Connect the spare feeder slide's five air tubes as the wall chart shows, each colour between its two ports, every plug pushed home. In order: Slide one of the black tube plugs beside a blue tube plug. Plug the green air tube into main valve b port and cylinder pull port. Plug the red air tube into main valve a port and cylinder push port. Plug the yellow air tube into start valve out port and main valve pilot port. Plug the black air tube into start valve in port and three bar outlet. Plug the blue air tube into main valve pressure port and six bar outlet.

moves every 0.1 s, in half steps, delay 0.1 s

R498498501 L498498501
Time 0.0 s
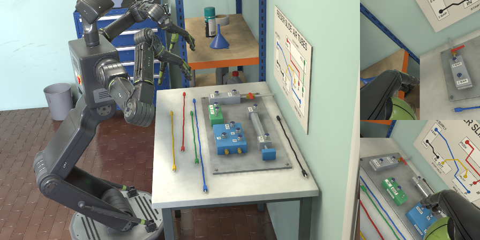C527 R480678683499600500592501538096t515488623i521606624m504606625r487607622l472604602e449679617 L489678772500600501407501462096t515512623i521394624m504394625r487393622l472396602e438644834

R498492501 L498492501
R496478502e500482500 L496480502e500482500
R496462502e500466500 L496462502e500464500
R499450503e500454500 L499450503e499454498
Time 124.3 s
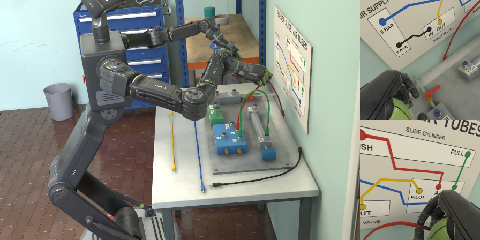C527 R570689683548582533584470454000t518536607i519552608m507545563r489543556l478542551e498672609 L544698762497598480401500516015t517475606i517431608m506457574r490459566l478461560e455673809

R470476507533486496500
R470476507533484496500
R469478505531484497500e473504459
R470480502530482500500
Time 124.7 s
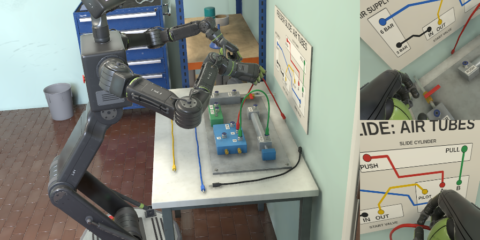C527 R563684685545569557588479457000t518536607i519552608m507545563r489543556l478542551e492675600 L544698762497598480401500516015t517475606i517431608m506457574r490459566l478461560e455673809

R472482501528480503500
R473486499523482503500
R480488498519484503500
R484492498515486504500
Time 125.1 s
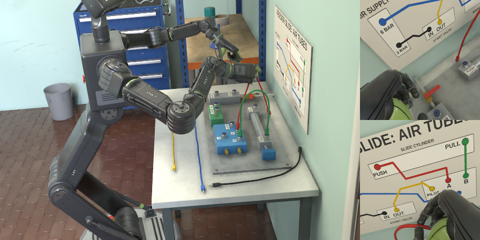C527 R557680686535557574593488466000t518536607i519552608m507545563r489543556l478542551e486675592 L544698762497598480401500516015t517475606i517431608m506457574r490459566l478461560e455673809

R490494498510492502500
hold
hold
hold
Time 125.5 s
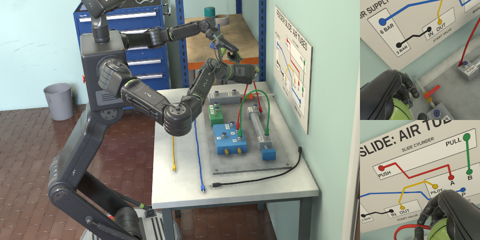C527 R556679686530553579595491470000t518536607i519552608m507545563r489543556l478542551e484675589 L544698762497598480401500516015t517475606i517431608m506457574r490459566l478461560e455673809

hold
L497498499
R498496496502506499500 L497500493497500499500
R500492491505514496500 L496504486496498500500
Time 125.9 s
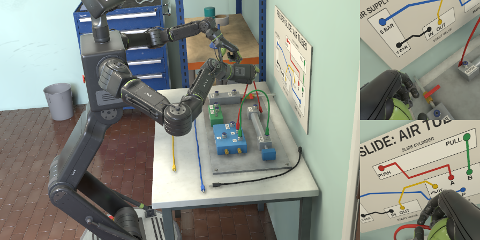C527 R556679686531553579595491469000t518536607i519552608m507545563r489543556l478542551e484675589 L544698762497598480401500516015t517475606i517431608m506457574r490459566l478461560e455673809

R501488487507520495500 L496506480494496501500
R501486482508526494500 L496508476491496500500
R503486481508528494500 L496510471490494498500
R502486484508526494500 L495510469490492498500e501508497
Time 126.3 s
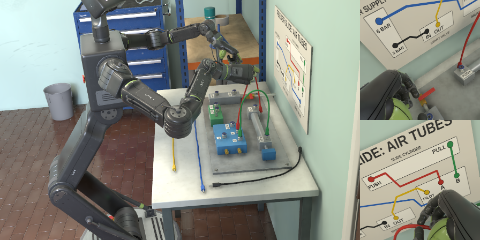C527 R557677683545548575588490454000t518536607i519552608m507545563r489543556l478542551e483678590 L544700757497597474401501513015t517475606i517431608m506457574r490459566l478461560e455675808

R493484484509518492500 L495512463488492499500
R485482485511508491500e488504488 L494514461487492499500
R477482486511498491500e481496476 L492516458485492500500
R473484488509490492500 L495514459487492499500
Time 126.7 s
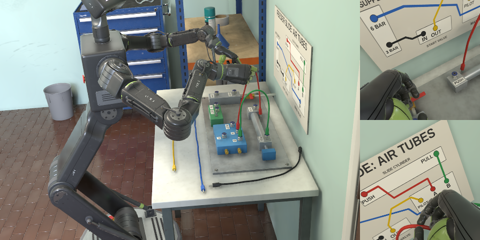C527 R556673679555539574582489444000t518536607i519552608m507545563r489543556l478542551e483680590 L543703749500594465400502507015t517475606i517431608m506457574r490459566l478461560e455677807

R471488493508482492500 L496516460488492499500
R473490499504476494500 L496512467488492499500
R476494504502470495500 L495512469489494500500
R476496506500466496500 L495510474491494500500
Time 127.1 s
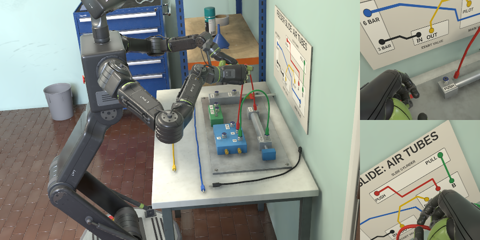C527 R550671679546533583589487456000t518536607i519552608m507545563r489543556l478542551e476678583 L543707741503590457400503501015t517475606i517431608m506457574r490459566l478461560e455682805

R478498505501468497500 L496510476491494500500
R480496504501474497500 L495506478491496500500
R483496505501478497500 L496506482493498499500
R487496506500484500500 L496504486495498498500
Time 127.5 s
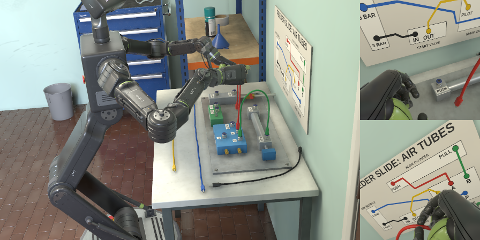C527 R545671680528531591596486476000t518536607i519552608m507545563r489543556l478542551e471674578 L542709735504587451400503497015t517475606i517431608m506457574r490459566l478461560e455685804

R493496503500492500500 L497502493497498499500
hold
hold
hold
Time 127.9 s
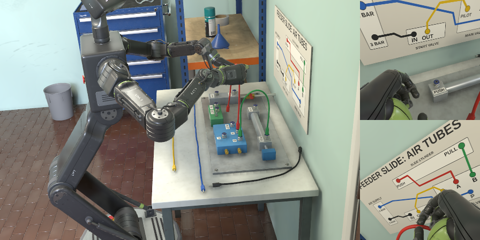C527 R544671680523531592597486481000t518536607i519552608m507545563r489543556l478542551e470672577 L542710733505586450400503496015t517475606i517431608m506457574r490459566l478461560e455687803

hold
hold
R497498503 L497498503
hold
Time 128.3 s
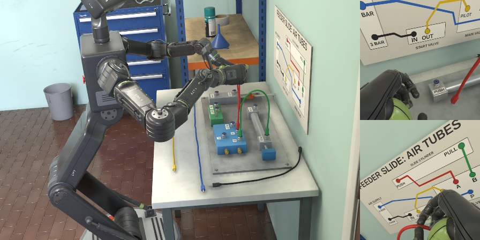C527 R544671680523531592597486481000t518536607i519552608m507545563r489543556l478542551e470672577 L542710734505586450400503496015t517475606i517431608m506457574r490459566l478461560e455687803

L497498503
hold
hold
hold
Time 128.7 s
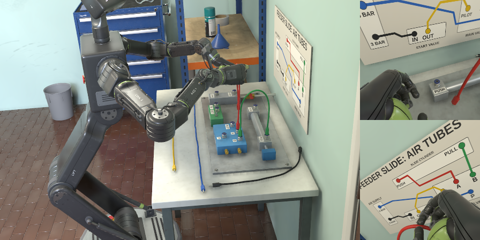C527 R544671681523531592597486481000t518536607i519552608m507545563r489543556l478542551e470672577 L542710734505586450400503496015t517475606i517431608m506457574r490459566l478461560e455687803

hold
hold
hold
hold
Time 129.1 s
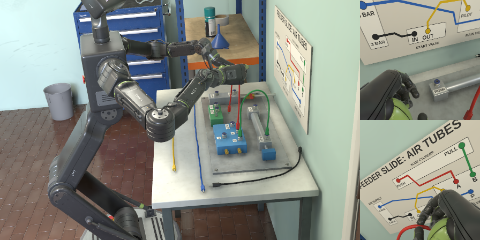C527 R544671681523531592597486481000t518536607i519552608m507545563r489543556l478542551e470672577 L542710734505586450400503496015t517475606i517431608m506457574r490459566l478461560e455687803

hold
hold
hold
hold
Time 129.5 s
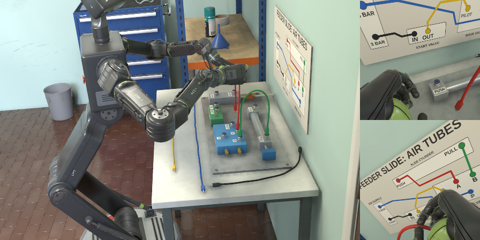C527 R544671681523531592597486481000t518536607i519552608m507545563r489543556l478542551e470672577 L542710734505586450400503496015t517475606i517431608m506457574r490459566l478461560e455687803

hold
hold
hold
hold
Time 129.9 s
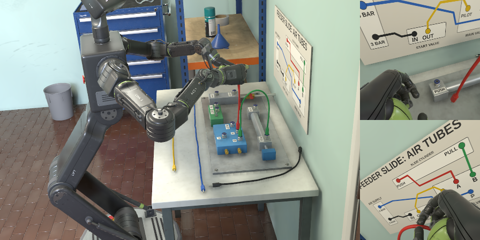C527 R544671680523531592597486481000t518536607i519552608m507545563r489543556l478542551e470672577 L542710734505586450400503496015t517475606i517431608m506457574r490459566l478461560e455687803

hold
hold
hold
hold
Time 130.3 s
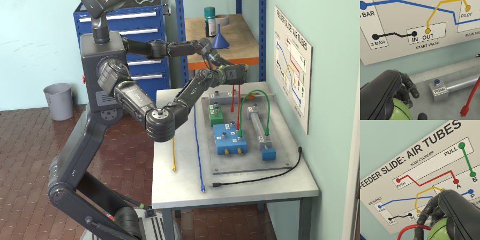C527 R544671680523531592597486481000t518536607i519552608m507545563r489543556l478542551e470672577 L542710734505586450400503496015t517475606i517431608m506457574r490459566l478461560e455687803

hold
hold
hold
hold
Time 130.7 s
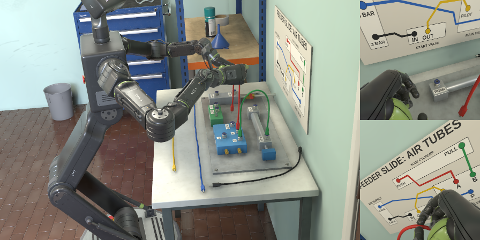C527 R544671680523531592597486481000t518536607i519552608m507545563r489543556l478542551e470672577 L542710734505586450400503496015t517475606i517431608m506457574r490459566l478461560e455687803

hold
hold
hold
hold
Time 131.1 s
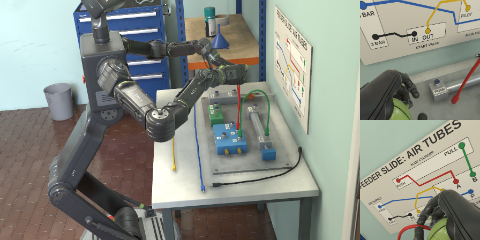C527 R544671680523531592597486481000t518536607i519552608m507545563r489543556l478542551e470672577 L542710734505586450400503496015t517475606i517431608m506457574r490459566l478461560e455687803

hold
hold
hold
hold
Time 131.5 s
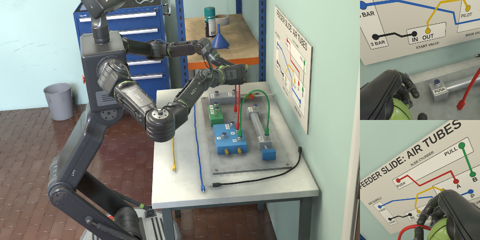C527 R544671680523531592597486481000t518536607i519552608m507545563r489543556l478542551e470672577 L542710734505586450400503496015t517475606i517431608m506457574r490459566l478461560e455687803

hold
hold
hold
hold
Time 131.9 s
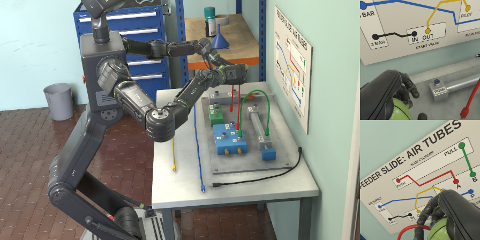C527 R544671680523531592597486481000t518536607i519552608m507545563r489543556l478542551e470672577 L542710734505586450400503496015t517475606i517431608m506457574r490459566l478461560e455687803

hold
hold
hold
hold
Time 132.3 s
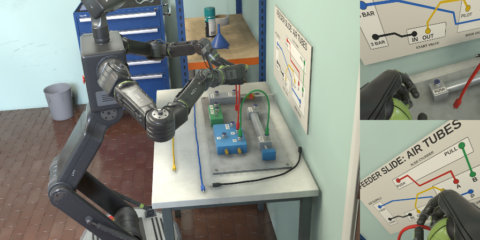C527 R544671680523531592597486481000t518536607i519552608m507545563r489543556l478542551e470672577 L542710734505586450400503496015t517475606i517431608m506457574r490459566l478461560e455687803

hold
hold
hold
hold
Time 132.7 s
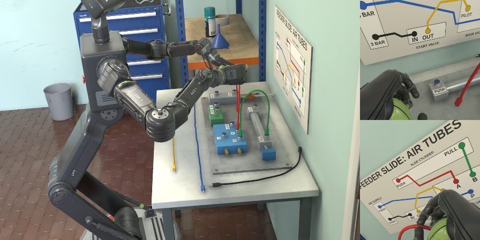C527 R544671680523531592597486481000t518536607i519552608m507545563r489543556l478542551e470672577 L542710734505586450400503496015t517475606i517431608m506457574r490459566l478461560e455687803

hold
hold
hold
hold
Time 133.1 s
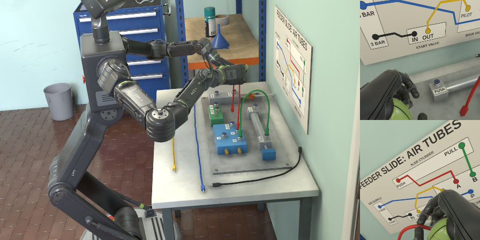C527 R544671680523531592597486481000t518536607i519552608m507545563r489543556l478542551e470672577 L542710734505586450400503496015t517475606i517431608m506457574r490459566l478461560e455687803

hold
hold
hold
hold
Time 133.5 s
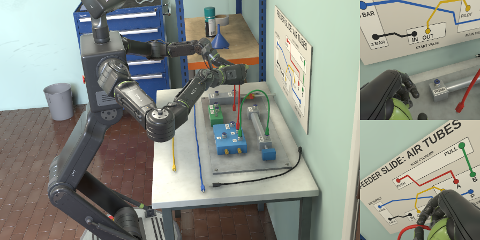C527 R544671680523531592597486481000t518536607i519552608m507545563r489543556l478542551e470672577 L542710734505586450400503496015t517475606i517431608m506457574r490459566l478461560e455687803

hold
hold
hold
hold
